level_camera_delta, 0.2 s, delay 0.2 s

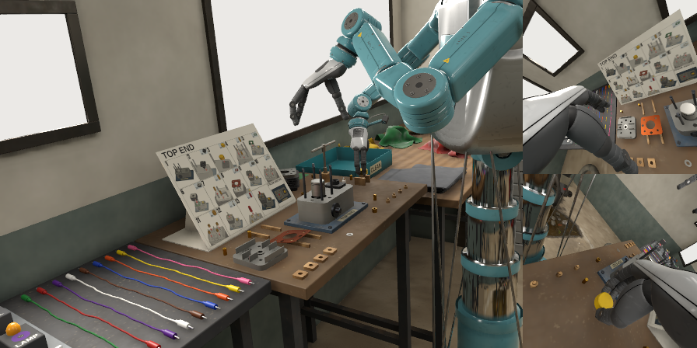R 291 410 1438, 0 100 0, -35 0 -94, 24, tips 15 27 124, 24 66 125, 7 66 125. L 126 169 1088, 0 100 0, 99 0 -14, 96, tips 15 12 123, 21 -106 124, 4 -106 125. Base. Camera 498, -3 26 96, 99 10 0

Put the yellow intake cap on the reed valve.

R436473434500521501486t503513497i499492498m500495498 L500500500 B500500500
